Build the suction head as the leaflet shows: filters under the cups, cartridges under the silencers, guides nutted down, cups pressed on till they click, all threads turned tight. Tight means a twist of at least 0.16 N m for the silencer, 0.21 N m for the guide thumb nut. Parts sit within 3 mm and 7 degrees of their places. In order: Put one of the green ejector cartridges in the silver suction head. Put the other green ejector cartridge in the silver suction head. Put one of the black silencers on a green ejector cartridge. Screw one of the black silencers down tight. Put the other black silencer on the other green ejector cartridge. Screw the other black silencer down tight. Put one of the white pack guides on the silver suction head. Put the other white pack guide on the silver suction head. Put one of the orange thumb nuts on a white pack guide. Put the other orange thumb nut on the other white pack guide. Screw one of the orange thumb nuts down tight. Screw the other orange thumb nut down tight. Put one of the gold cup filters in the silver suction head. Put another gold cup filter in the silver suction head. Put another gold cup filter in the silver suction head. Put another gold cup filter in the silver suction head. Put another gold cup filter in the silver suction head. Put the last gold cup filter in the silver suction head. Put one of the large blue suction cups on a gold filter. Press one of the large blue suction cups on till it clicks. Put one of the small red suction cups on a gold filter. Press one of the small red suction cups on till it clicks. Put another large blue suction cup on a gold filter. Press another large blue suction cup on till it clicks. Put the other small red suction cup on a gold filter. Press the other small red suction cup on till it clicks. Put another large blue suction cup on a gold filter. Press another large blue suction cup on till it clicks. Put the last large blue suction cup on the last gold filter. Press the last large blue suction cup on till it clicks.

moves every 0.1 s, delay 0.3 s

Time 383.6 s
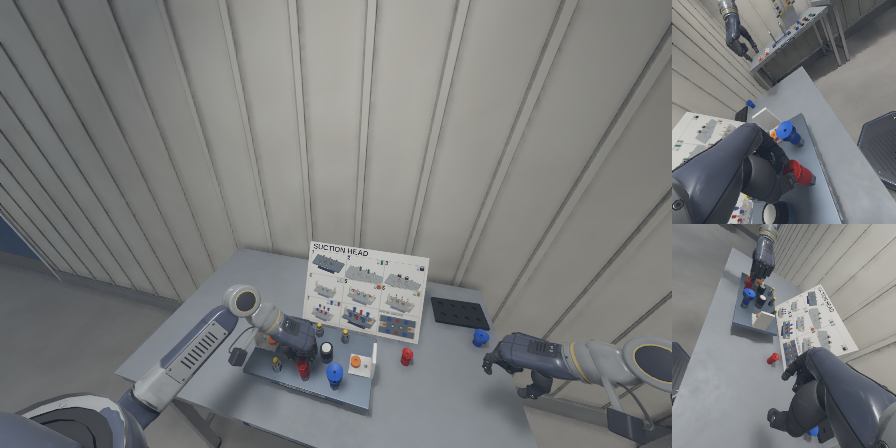C532 R589630306500600500428500569029t515516624i515577625m506543574r490540566l479539560e620600218 L478651326504600499400504507004t515467624i516440625m506456574r490460566l479461560e406620273

R509510516500513500500 L500489500t501514500i500485500r500500501l501500501
R511511518500516500500 L499478500t501515500i500484500m500500501
R512512518500517500500 L491471503500496500500i500490500
R512513517501518500500 L479467511500488501500
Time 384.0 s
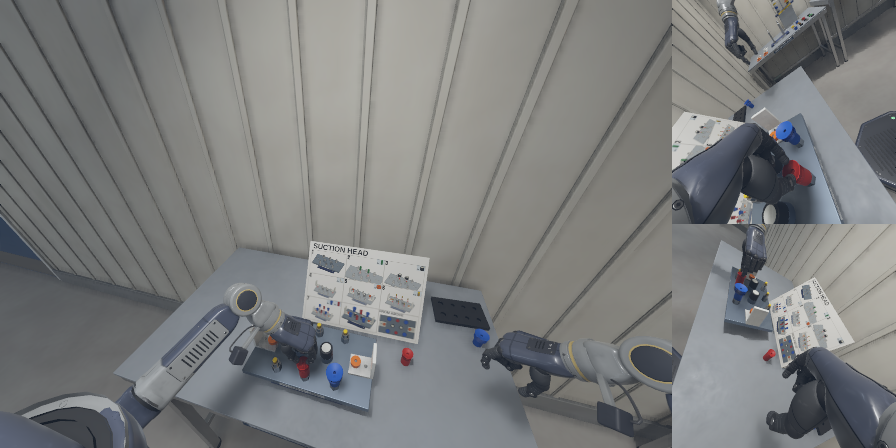C532 R591633310500600500436500577036t515512624i515582625m506543574r490540566l479539560e620601218 L478649325504600498400504508014t515474624i515433625m506457574r490460565l479461559e406620273

R512513518501518499500e498504507 L469469518500483502500e485484501
R511513519500518499500e499502509 L462476524501482502500e485484499
R512514520500518500500e498504511 L464484523501483502500e488488497
R512514520501517500500 L472489518500487502500
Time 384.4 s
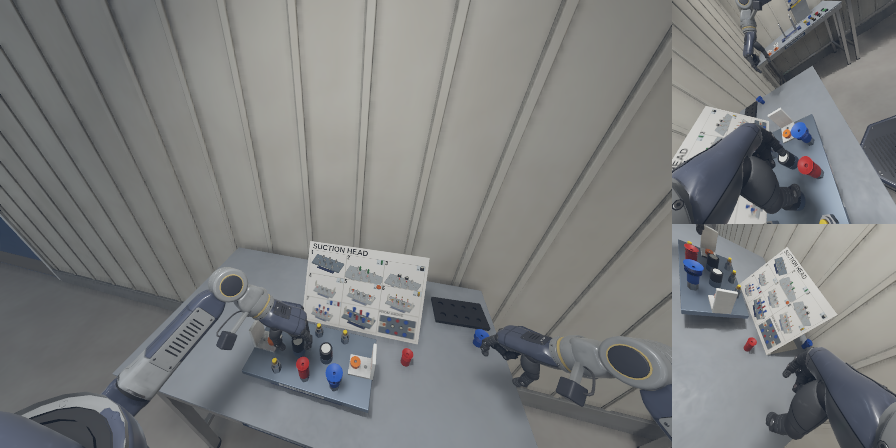C532 R596638317499600500457500590037t515512624i515583625m506543574r490540566l479539560e618604220 L472637329503600499400503496029t515483624i515423625m506456574r490460566l479461560e403616275

R513514519501517499500 L482493511500492501500
R512514518500518499500
R512513518500518500500
R513513519501518500500
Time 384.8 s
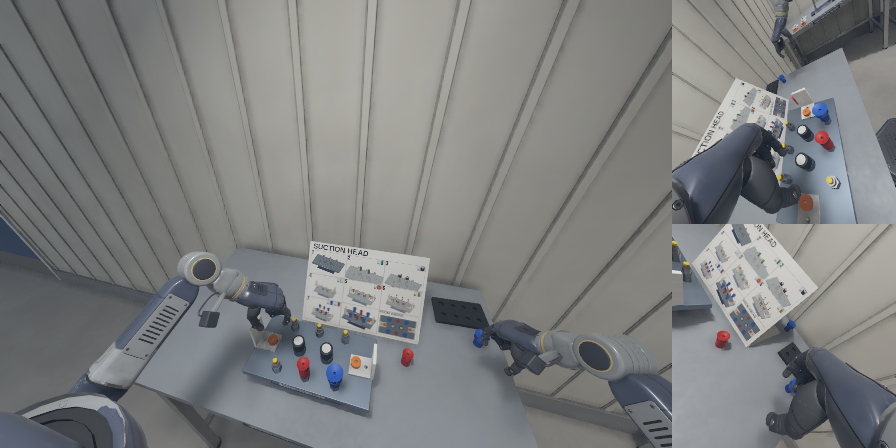C532 R602644326499600500482500598037t515512624i515583625m506543574r490540566l479539560e618606224 L459630338500600500404500473029t515484624i515423625m506456574r490460566l479461560e398611274

R513513519501518499500
R512513519500518499500e496503520
R512513519500518499500e496502521
R512513519501518499500e493503522
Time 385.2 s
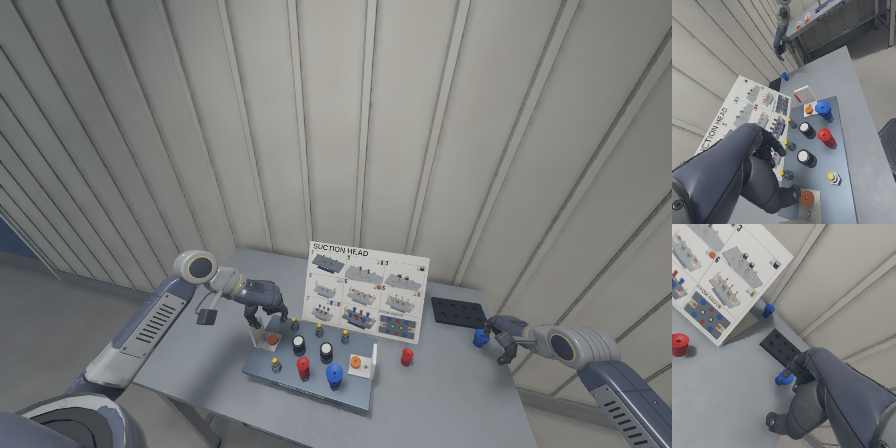C532 R607651335499600500510500600037t515512624i515583625m506543574r490540566l479539560e616609231 L458630338500600500404500472029t515484624i515423625m506456574r490460566l479461560e397611274

R512514519501518500500
R512514518500517500500
R512514518500517499500
R513513519500518499500
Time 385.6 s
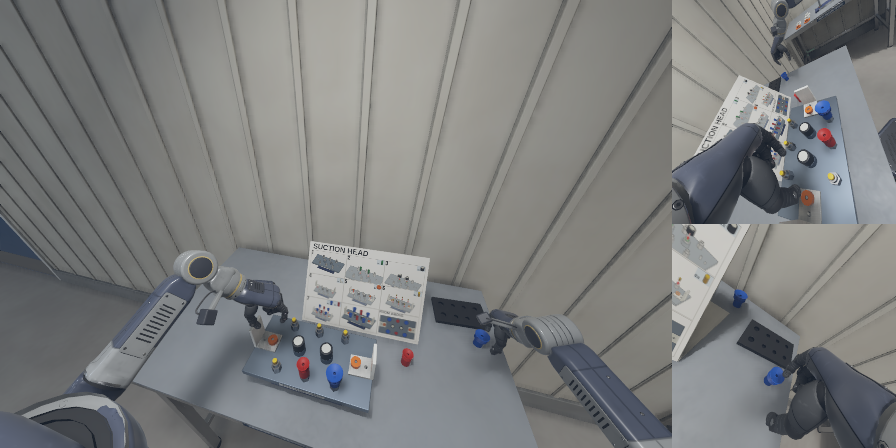C532 R613657344500600500537500593037t515512624i515583625m506543574r490540566l479539560e613610240 L458630338500600500404500472029t515484624i515423625m506456574r490460566l479461560e397611274

R513515518500518500500
R512516517501518500500
R509517514501516499500
R505518508500511499500
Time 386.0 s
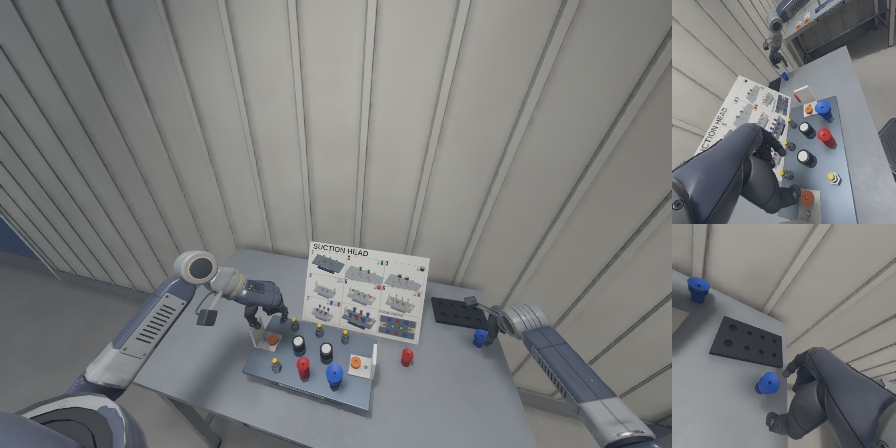C532 R619665354499600499563501578037t515512624i515583625m506543574r490540566l479539560e608610254 L458630338500600500404500472029t515484624i515423625m506456574r490460566l479461560e397611273

R502513503500506499500
R501506500
hold
hold
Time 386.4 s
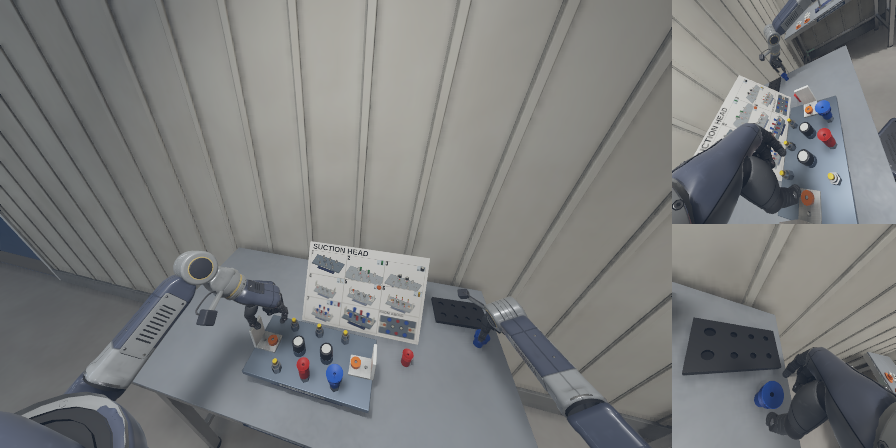C532 R622672358500600499575501566037t515512624i515583625m506543574r490540566l479539560e604610261 L458630338500600500404500472029t515484624i515423625m506456574r490460566l479461560e397611273

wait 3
R500499499 L500500499
hold
hold
R500511499t500506500i500496500
R500521500t500507500i500495500e495501506
R500516500i500495500
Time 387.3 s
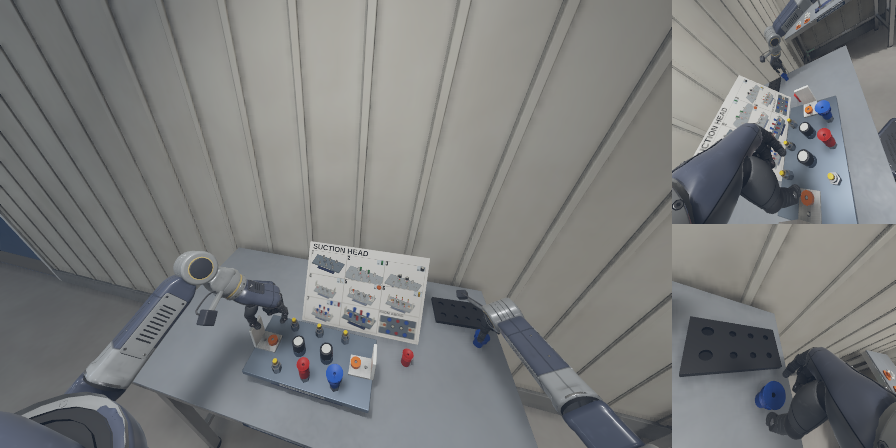C532 R622672359500600500576500565037t515512624i515583625m506543574r490540566l479539560e603610262 L458630338500600500404500472029t515484624i515423625m506456574r490460566l479461560e397611273

Rt500504500i500495500
Rt500503500i500495500
R500499498501501501500t500503500i500495500
Rt500503500i500496500
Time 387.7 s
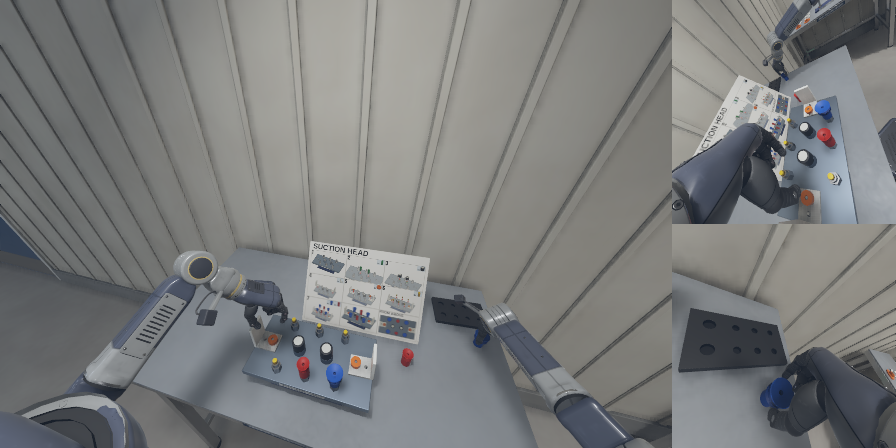C532 R622678359500600499576500565028t515518624i515577625m506543574r490540566l479539560e602610263 L458630338500600500404500472029t515484624i515423625m506456574r490460566l479461560e397611273

R500499499500500500500t500501500i500499500m500500499r500500499l500500499
hold
R499498499m500500498r500500498
R499488499t500502500i500498500l501500499
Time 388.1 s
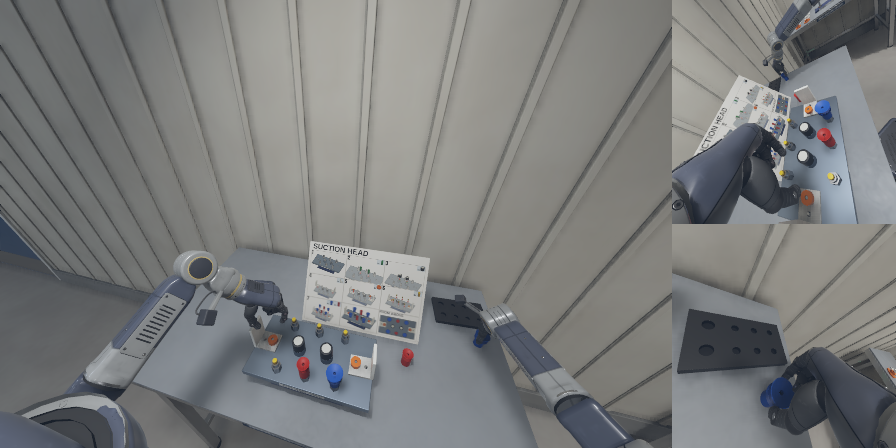C532 R622678359500600500576500565024t515520624i515573625m507543574r490540566l479539560e602611263 L458630338500600500404500472029t515484624i515423625m506456574r490460566l479461560e397611273

R496477498
R483470497500496500500
R467469496500492500500
R456476496500490500500e502500496
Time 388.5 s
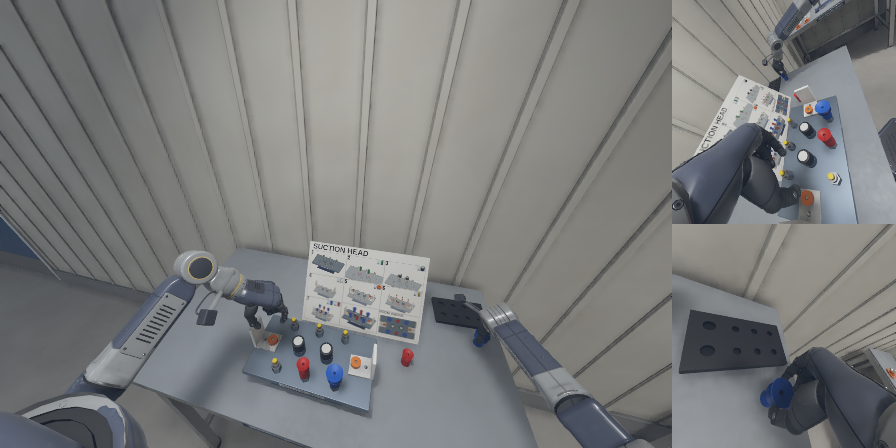C532 R622676359500600500576500565024t515520624i515574626m507543572r490540565l479539559e602610263 L458630338500600500404500472029t515484624i515423625m506456574r490460566l479461560e397611273

R451484496500490500500e499501499
R449488496500490500500e496503502 L500500499
R449488496499490500500e495503505
R449488496499490500500e494501508
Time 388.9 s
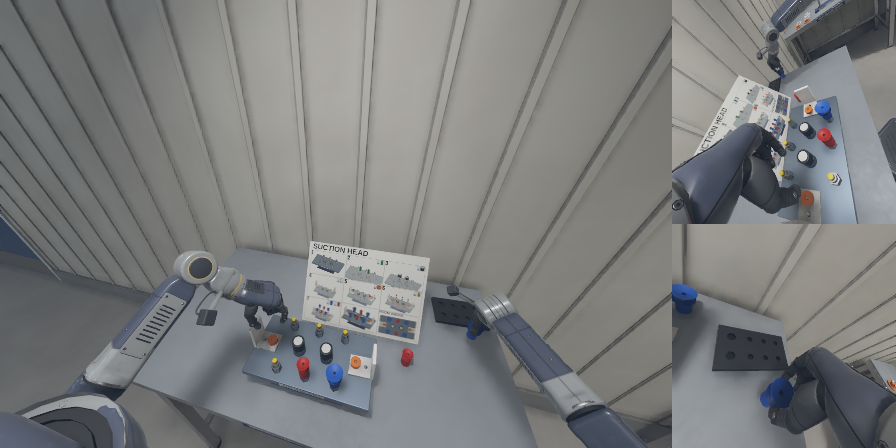C532 R606664358500600501568499573024t515520625i515573626m507543572r490540564l479539558e604611260 L458630338500600500404500472029t515484624i515423625m506456574r490460566l479461560e397611273

R448488496500490501500e492501509
R449488496500490501500e491500511
R449488496500490500500e491498513
R449488496500490500500t500502500i500497500e489497516
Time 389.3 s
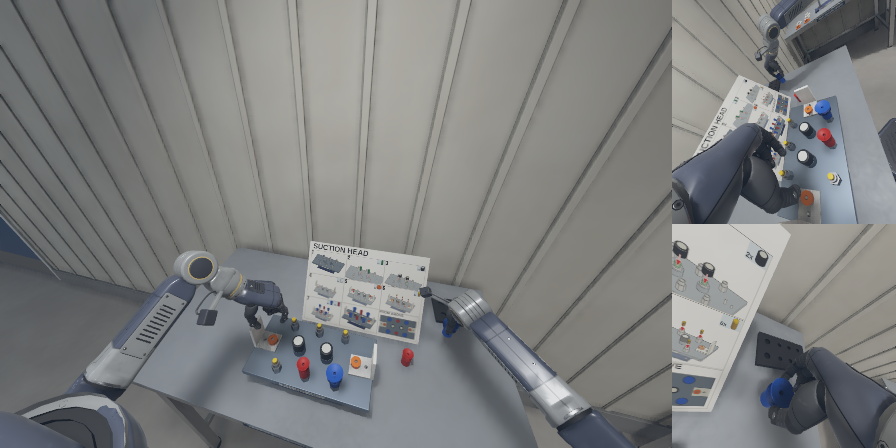C532 R584658356501600500556500583024t515520625i515573626m507543572r490540564l479539558e601612262 L458630338500600500404500472029t515484624i515423625m506456574r490460566l479461560e397611273

R449488496500490500500e488497517
R450488496500490501500e486496518
R450488495500490501500e484495519
R450487495500490500500e482494521
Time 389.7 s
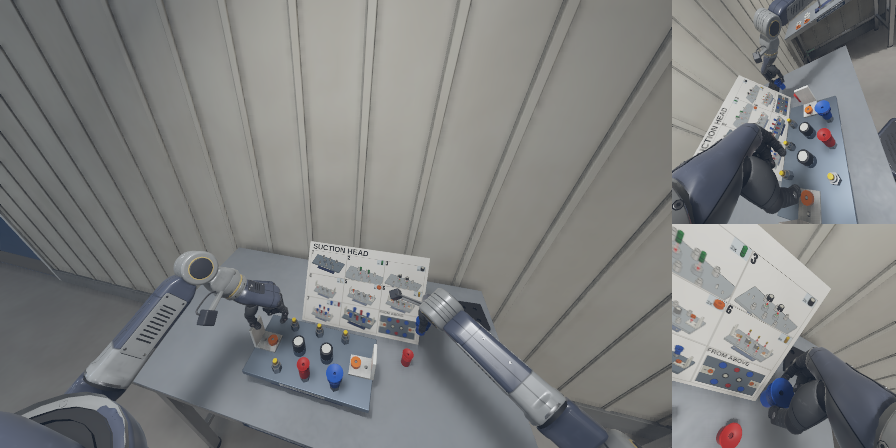C532 R561653355500600500543499590023t515520625i515573626m507543572r490540564l479539558e597611268 L458630338500600500404500472029t515484624i515423625m506456574r490460566l479461560e397611273

R450487495500490500500e480493522
R449488496500490501500e478492521
R449488496500490501500e476491521
R450490496500490500500e474491520
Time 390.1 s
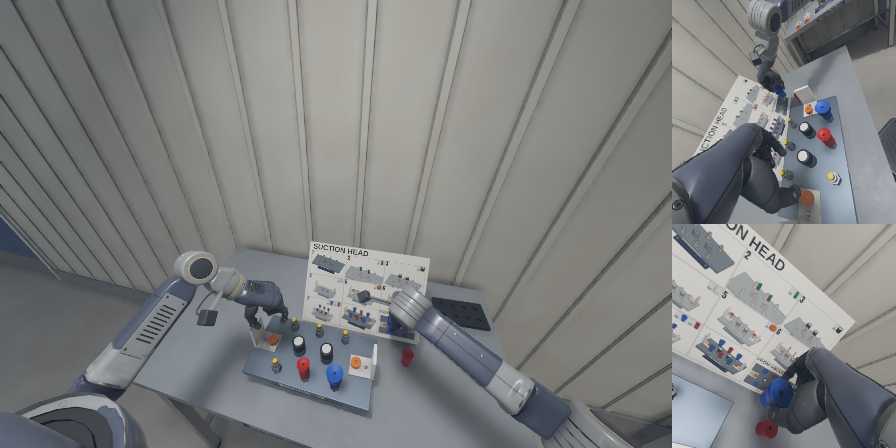C532 R538648353500600500528500596023t515520625i515573626m507543572r490540564l479539558e589609277 L458630338500600500404500472029t515484624i515423625m506456574r490460566l479461560e397611273

R453492496500491500500e474492518
R465501496500493500500
R480509497500496501500
R492508498501498501500
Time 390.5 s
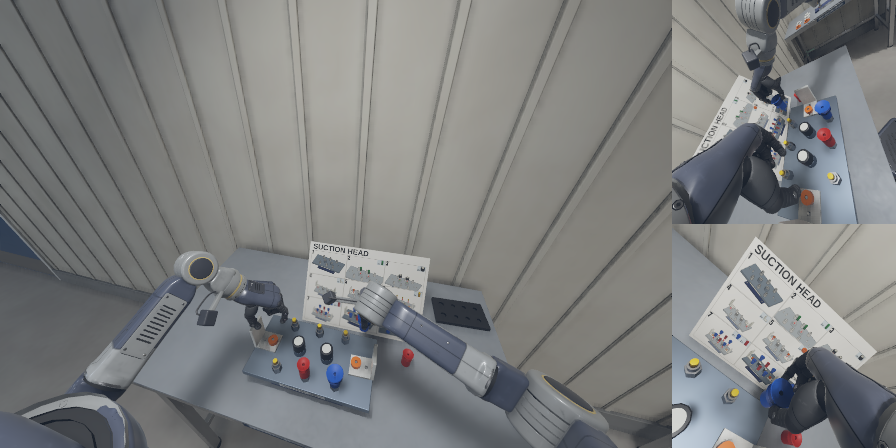C532 R516644351500600500513500599023t515520625i515573626m507543572r490540564l479539558e578605286 L458631338500600500404500472029t515484624i515423625m506456574r490460566l479461560e398611273

hold
hold
hold
hold
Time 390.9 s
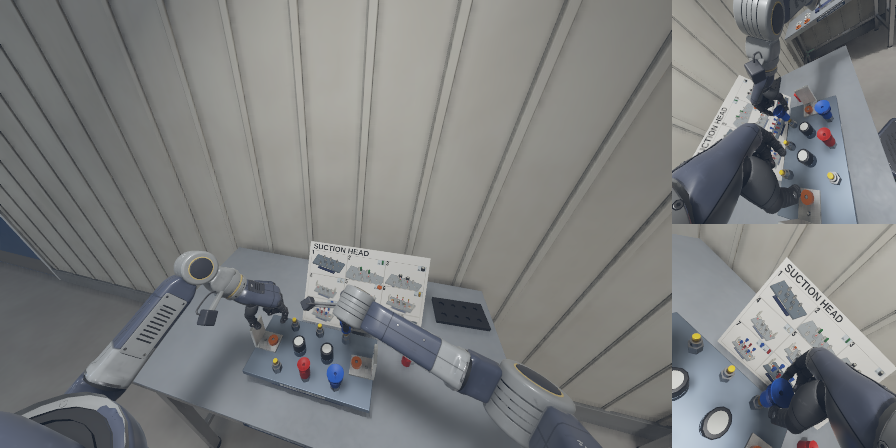C532 R508646351500600500508500600023t515520625i515573626m507543572r490540564l479539558e575606286 L458630338500600500404500472029t515484624i515423625m506456574r490460566l479461560e398611273

hold
hold
R502499498
hold
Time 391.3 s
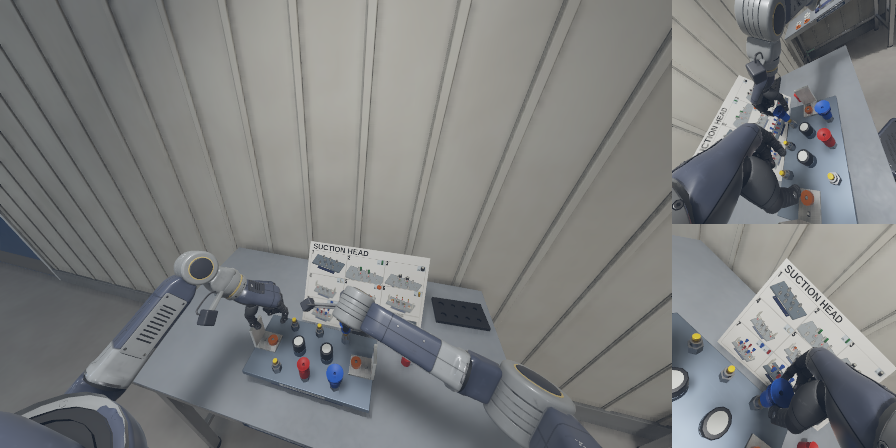C532 R508646351500600500508500600023t515520625i515572626m507543572r490540564l479539558e575606286 L458630338500600500404500472029t515484624i515423625m506456574r490460566l479461560e398611273

hold
hold
hold
R500501499
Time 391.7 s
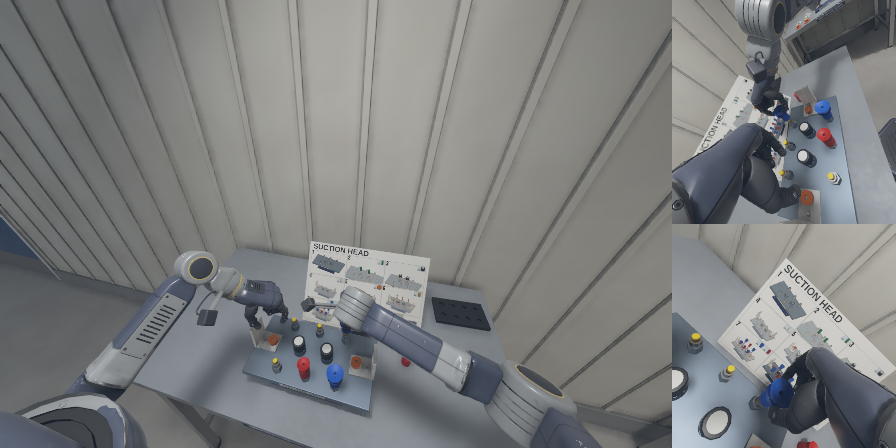C532 R508646351500600500508500600023t515520625i515572626m507543572r490540564l479539558e575606286 L458630338500600500404500472029t515484624i515423625m506456574r490460566l479461560e398611273

R500502498
R500502498
R501502498501500499500
R501503498
R500504499
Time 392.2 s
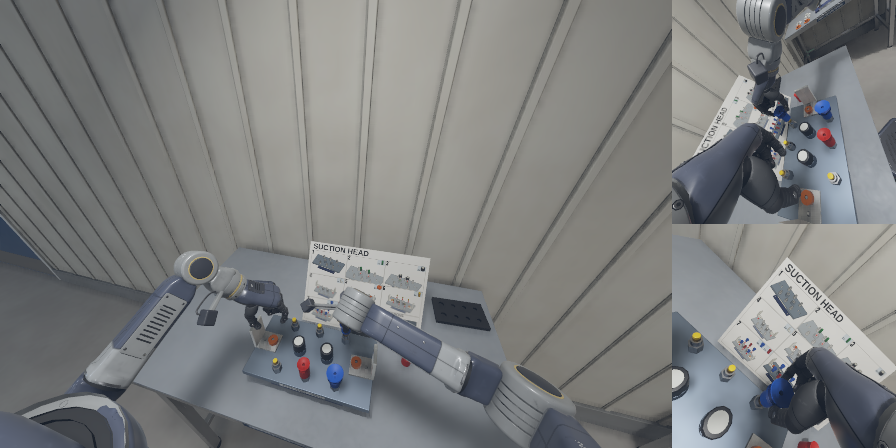C532 R508647351500600501508499600023t515520625i515572626m507543572r490540564l479539558e575606286 L458630338500600500404500472029t515484624i515423625m506456574r490460566l479461560e398611273

R500504499
R501504498
R502504499
R502504499
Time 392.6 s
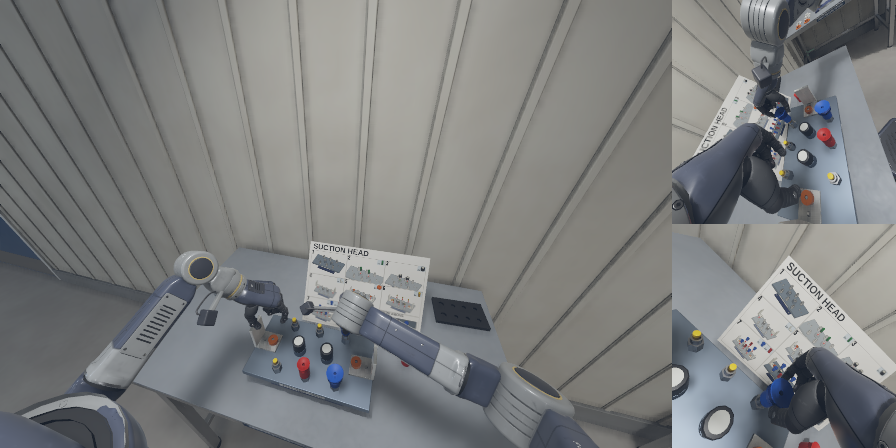C532 R507649351501600501508499600023t515520625i515572626m507543572r490540564l479539558e574607286 L458630338500600500404500472029t515484624i515423625m506456574r490460566l479461560e398611273

R501504498
R500504498
R500504499
R501504499
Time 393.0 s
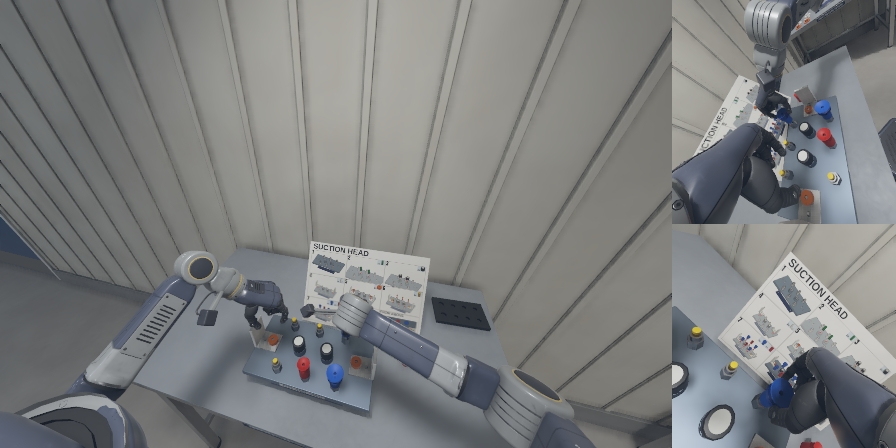C532 R508650351501600501508499600023t515520625i515572626m507543572r490540564l479539558e575608285 L458630338500600500404500472029t515484624i515423625m506456574r490460566l479461560e398611273

R501504498t499502499
R501504499
R501504499
R501504499t500502500
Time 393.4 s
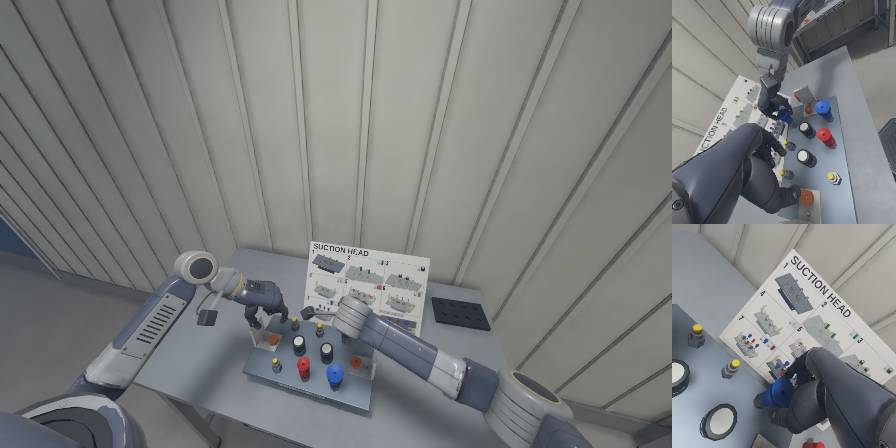C532 R508653351501600501508499600022t515520625i515572626m507543572r490540564l479539558e574609284 L458630338500600500404500472029t515484624i515423625m506456574r490460566l479461560e398611273

R501502499
hold
hold
Rt500501500i500499500
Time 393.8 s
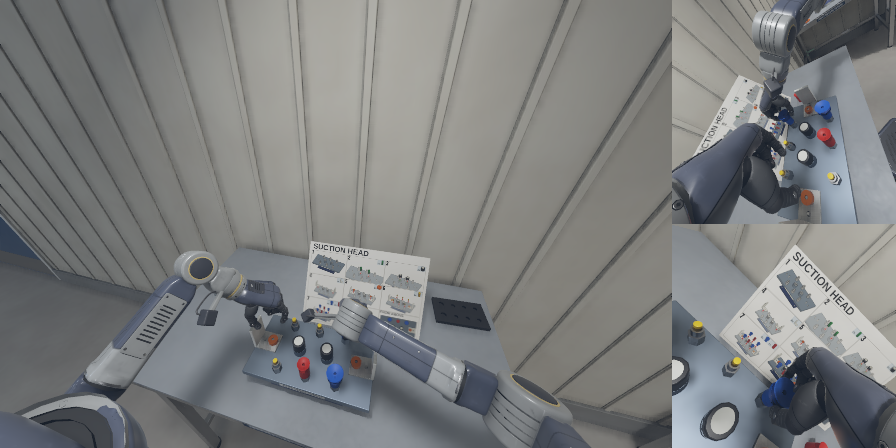C532 R508655351501600501508499600022t514521624i515572626m507543572r490540564l479539558e574609284 L458630338500600500404500472029t515484624i515423625m506456574r490460566l479461560e398611273

Rt500500499i500499500
Rt500498500i500502500
Rt500497500i500503500
Rt500496500i500504500
Rt500492500i500508499m500500501
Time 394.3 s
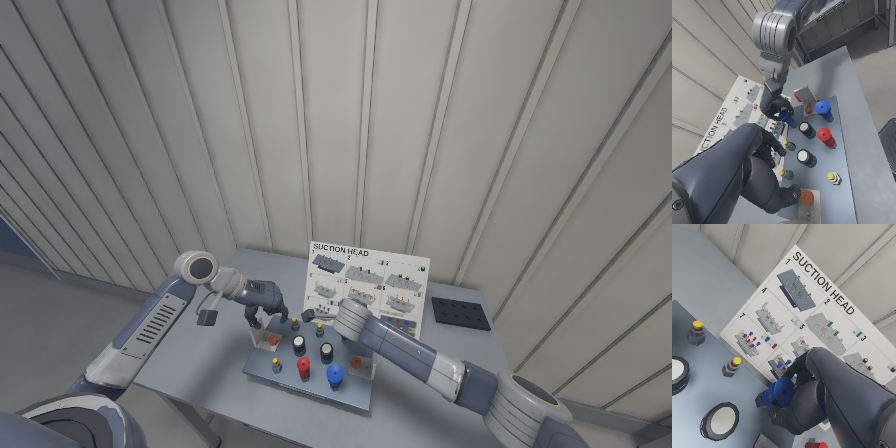C532 R508655351501600501508499600023t514520624i515573626m507543572r490540564l479539558e574609284 L458630338500600500404500472029t515484624i515423625m506456574r490460566l479461560e398611273

Rt501493500i500508499r500500501l500500501
R501497498m500500502
R501487498i500502500r500500501e501493505
R501477499r500500501e502489508
